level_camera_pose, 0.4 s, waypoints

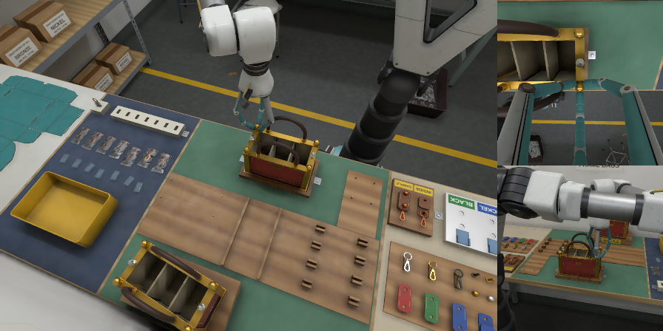R 3 608 501, 0 100 0, -63 0 78, 13, tips 0 -14 200, 11 6 200, -11 6 199. Base. Camera 740, -3 86 52, 100 4 0
R501652375500600500437500578013t500500500i500500500m500500500 B500500500

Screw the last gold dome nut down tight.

R501652375500600500465500594000t500515495i482490492m516491493
